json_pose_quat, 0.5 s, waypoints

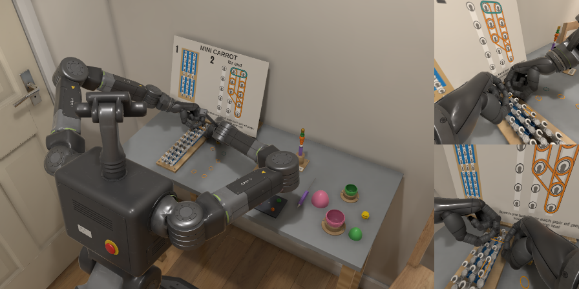R 584 80 18, -5 67 -74, 100 8 0, 0, tips 18 41 106, 19 51 108, 7 45 63, -10 43 56, -22 42 51. L 575 107 40, -13 -57 -81, -89 42 -16, 0, tips 16 -43 107, 20 -51 108, 6 -45 63, -10 -43 56, -22 -42 51. Base. Camera -419 -680 1132, 59 42 -69, 54 -84 -5
{"right": {"position": [0.584, 0.080, 0.018], "rotation": [0.263, -0.633, -0.687, -0.243], "gripper": 0.000, "thumb": [0.018, 0.041, 0.106], "index": [0.019, 0.051, 0.108], "middle": [0.007, 0.045, 0.063], "ring": [-0.010, 0.043, 0.056], "little": [-0.022, 0.042, 0.051]}, "left": {"position": [0.575, 0.107, 0.040], "rotation": [0.211, 0.488, -0.816, 0.225], "gripper": 0.000, "thumb": [0.016, -0.043, 0.107], "index": [0.020, -0.051, 0.108], "middle": [0.006, -0.045, 0.063], "ring": [-0.010, -0.043, 0.056], "little": [-0.022, -0.042, 0.051]}, "base": [0.000, 0.000, 0.000]}

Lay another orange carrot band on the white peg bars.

{"right": {"position": [0.584, 0.078, 0.017], "rotation": [0.263, -0.633, -0.687, -0.242], "thumb": [0.019, 0.050, 0.101], "index": [0.021, 0.041, 0.102], "ring": [-0.011, 0.043, 0.056]}, "left": {"position": [0.582, 0.109, 0.040], "rotation": [0.212, 0.488, -0.816, 0.225], "thumb": [0.019, -0.052, 0.101], "index": [0.021, -0.042, 0.102]}}
